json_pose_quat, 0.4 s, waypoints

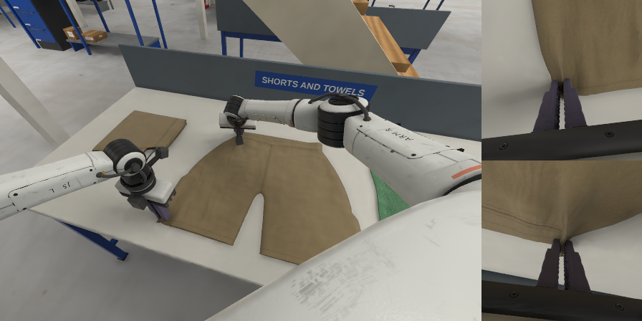R 722 -311 820, 50 -28 -82, 49 87 0, 8. L 479 61 815, 0 0 -100, -67 -74 0, 8. Base. Head -26 49. Camera 139 -34 1364, 59 -29 -75, -44 -90 0
{"right": {"position": [0.722, -0.311, 0.820], "rotation": [0.292, 0.243, 0.922, -0.076], "gripper": 0.008}, "left": {"position": [0.479, 0.061, 0.815], "rotation": [0.000, -0.934, 0.358, -0.001], "gripper": 0.008}, "base": [0.000, 0.000, 0.000], "head": [-0.451, 0.851]}

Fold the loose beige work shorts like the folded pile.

{"right": {"position": [0.719, -0.316, 0.816], "rotation": [0.289, 0.245, 0.922, -0.078], "gripper": 0.007}, "left": {"position": [0.478, 0.061, 0.812], "rotation": [0.000, -0.934, 0.358, 0.002], "gripper": 0.007}, "head": [-0.449, 0.852]}
